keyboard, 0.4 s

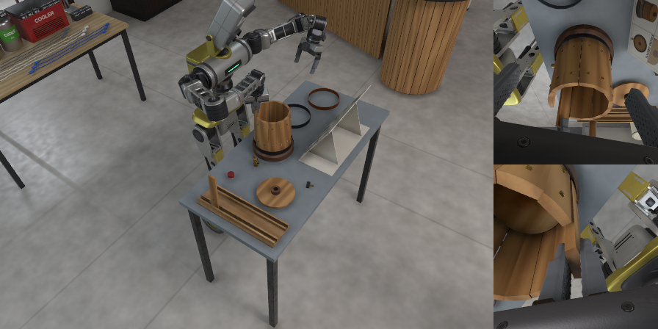R -29 1232 1514, -7 98 16, -98 -4 -19, 11. L 216 1117 1692, -29 94 -19, 54 0 -84, 110. Base. Camera 1499, -4 73 69, 100 6 0

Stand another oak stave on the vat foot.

R> f28 s1 x11
